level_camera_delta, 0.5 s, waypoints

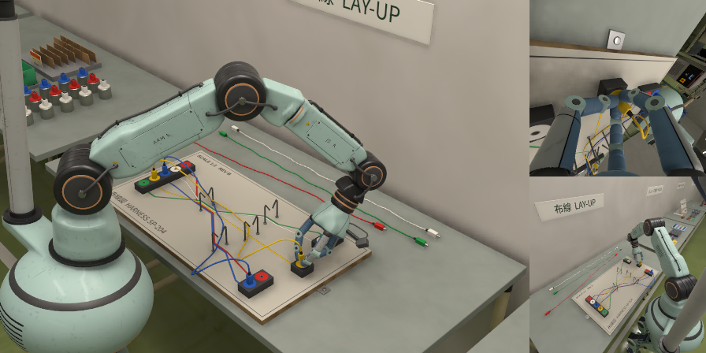R 83 1008 1271, -55 80 -24, -72 -60 -34, 5, tips 0 -7 140, 11 3 146, -12 3 147. Base. Camera 1044, 0 52 85, 100 1 0

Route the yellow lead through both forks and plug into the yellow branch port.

R499502499500500500507t500496501i502501499m497501499 B500500500
